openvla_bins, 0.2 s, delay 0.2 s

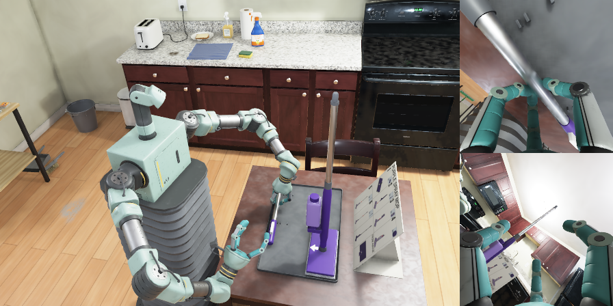R 76 262 1391, 48 -87 7, 32 10 -94, 96, tips 0 -56 146, 48 28 146, -48 28 147. L 229 237 1949, -17 76 63, 95 29 -9, 14, tips 0 20 145, 4 -12 140, -6 -12 141. Base. Camera 2166, -8 -80 -59

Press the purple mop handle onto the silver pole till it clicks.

128 128 128 128 128 128 172 128 128 128 128 128 128 128 128 128 131 104 96 113 124 113 69 128 128 128 128 128 128 128 128 128 128 128 128
